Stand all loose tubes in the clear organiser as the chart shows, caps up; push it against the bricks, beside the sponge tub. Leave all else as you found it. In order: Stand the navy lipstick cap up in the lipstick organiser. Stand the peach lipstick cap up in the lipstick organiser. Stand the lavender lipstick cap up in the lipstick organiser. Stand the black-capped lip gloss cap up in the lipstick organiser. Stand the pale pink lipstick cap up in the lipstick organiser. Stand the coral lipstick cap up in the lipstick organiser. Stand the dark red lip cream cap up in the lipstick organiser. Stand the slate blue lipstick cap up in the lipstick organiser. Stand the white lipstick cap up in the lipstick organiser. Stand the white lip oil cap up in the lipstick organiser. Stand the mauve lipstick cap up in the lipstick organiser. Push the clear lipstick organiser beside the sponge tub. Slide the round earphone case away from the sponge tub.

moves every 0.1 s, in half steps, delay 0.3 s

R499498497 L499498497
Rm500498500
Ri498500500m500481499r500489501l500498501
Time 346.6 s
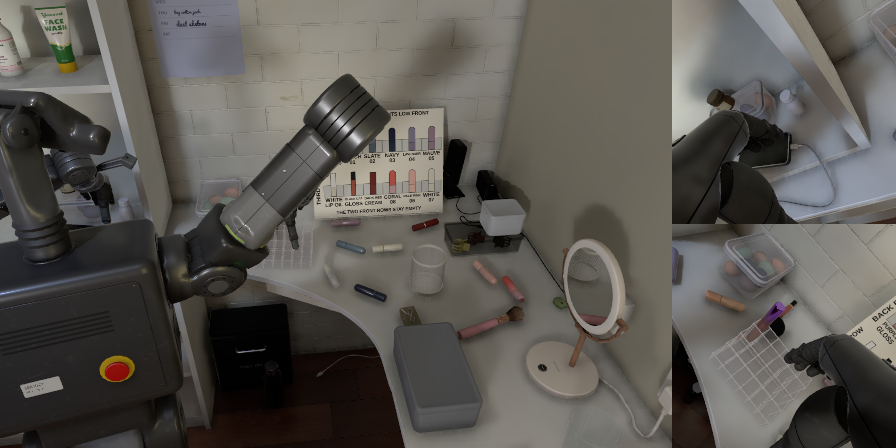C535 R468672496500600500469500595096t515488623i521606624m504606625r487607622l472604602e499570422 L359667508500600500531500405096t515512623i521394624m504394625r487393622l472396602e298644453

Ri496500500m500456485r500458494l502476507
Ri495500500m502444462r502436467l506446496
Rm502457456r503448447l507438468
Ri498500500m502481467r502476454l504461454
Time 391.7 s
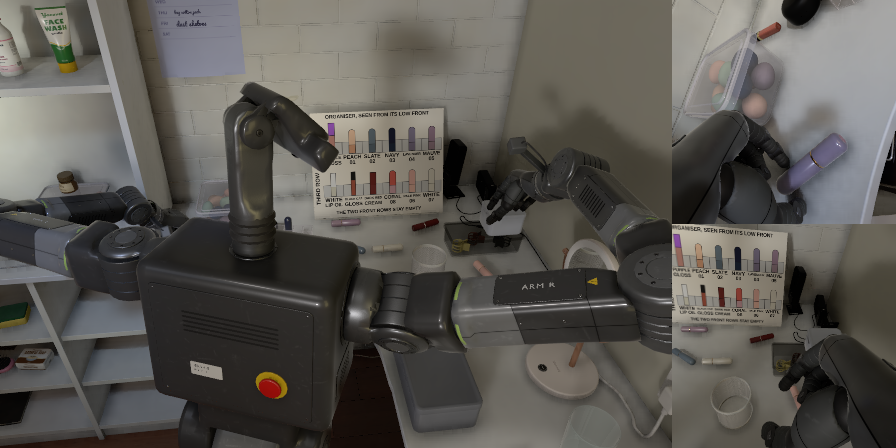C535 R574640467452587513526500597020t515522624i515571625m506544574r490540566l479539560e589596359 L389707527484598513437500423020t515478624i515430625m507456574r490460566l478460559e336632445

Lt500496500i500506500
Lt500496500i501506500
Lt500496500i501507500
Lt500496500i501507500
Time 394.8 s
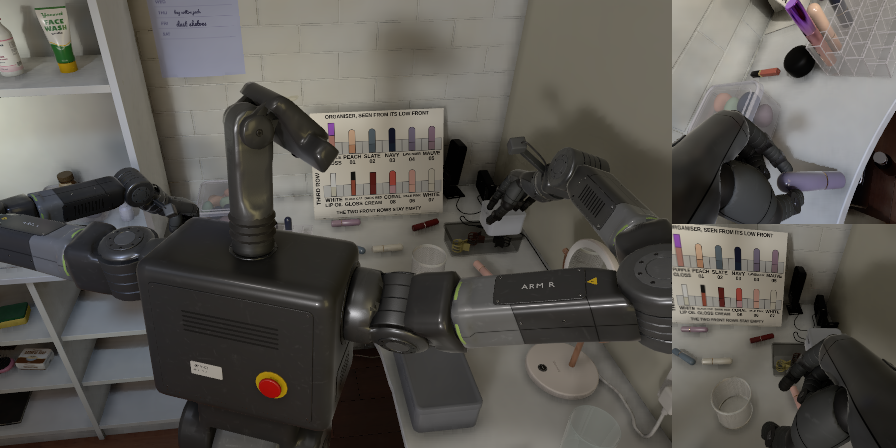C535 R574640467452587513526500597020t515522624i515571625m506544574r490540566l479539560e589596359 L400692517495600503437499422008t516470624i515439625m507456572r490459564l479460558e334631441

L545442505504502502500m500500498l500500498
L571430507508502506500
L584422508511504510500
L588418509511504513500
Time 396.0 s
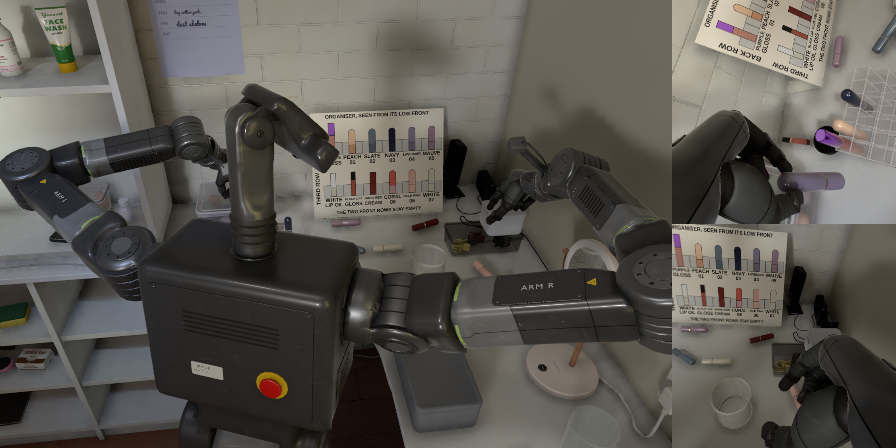C535 R574640467452587513526500597020t515522624i515571625m506544574r490540566l479539560e589597359 L436657522480596520432501427007t515470624i515439625m507456569r491459561l479460555e356617474

L604514512512506511500e606476553
L592544510511506510500
L569554506510504507500t501495499i501505499m500500499r499499499
L544550502t501494499m500500498l500499499
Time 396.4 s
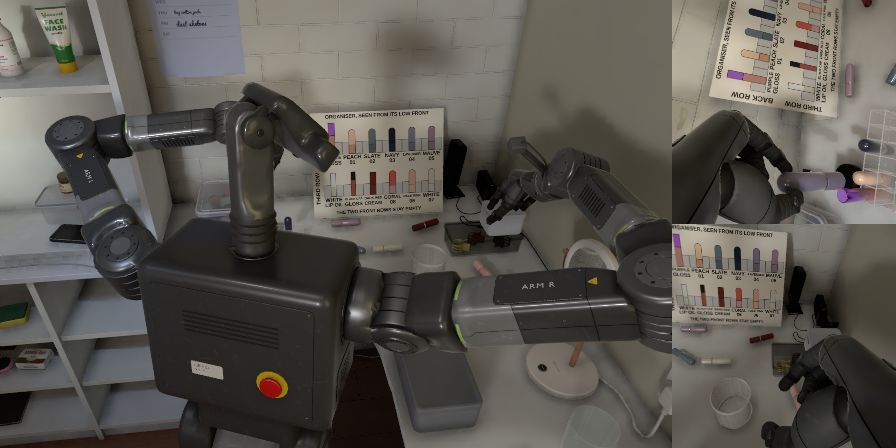C535 R574640467452587513526500597020t515522624i515571625m506544574r490540566l479539560e589596359 L454650525474592529429502429007t515470624i515439625m507456569r491459561l479460555e371610484

L523538503504502500500t500493498i501507498m500500497r500499498
L512526499t500496499i500504499m500500498
L504512500m499500500
L501504498r500500501
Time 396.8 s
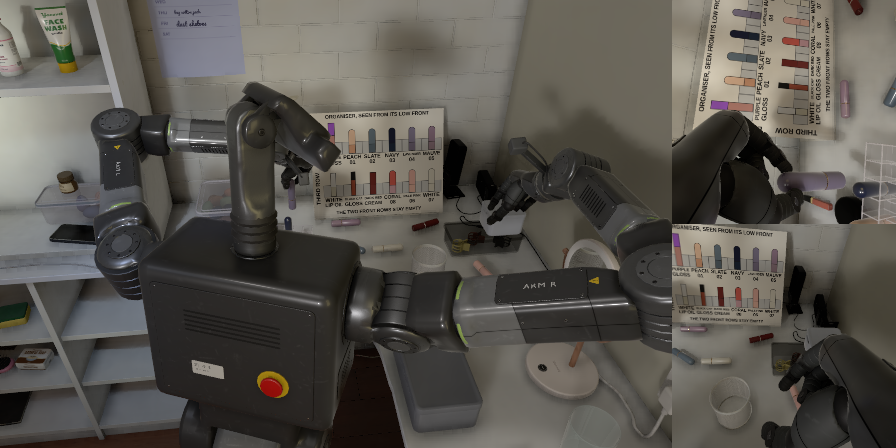C535 R574640467452587513526500597020t515522624i515571625m506544574r490540566l479539560e589596359 L469659527469589535427502431007t516469624i516439626m507456568r490459560l479460555e387611492

hold
hold
hold
hold
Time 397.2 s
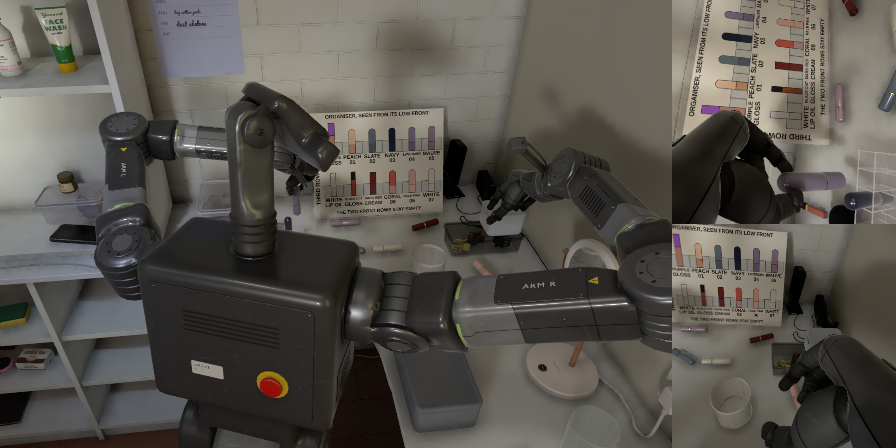C535 R574640467452587513526500597020t515522624i515571625m506544574r490540566l479539560e589596359 L471663527470588536427502432007t515469624i515438626m506456567r490458559l478459554e389613493

hold
L494496499
hold
L495496497
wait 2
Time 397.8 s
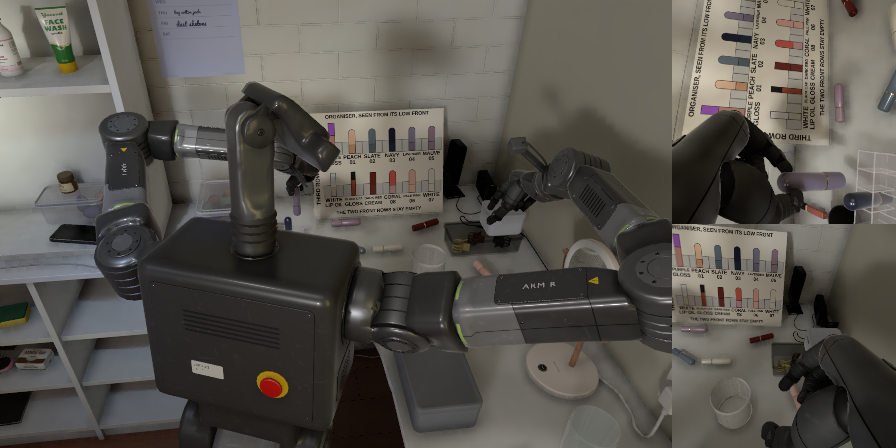C535 R574640467452587513526500597020t515522624i515571625m506544574r490540566l479539560e589596359 L471663527470588536427502432007t515469624i515438626m506456567r490458560l478459554e388613493

hold
L498518499
L498536499501498498500
L499550497e503524506
L498550499e506522505
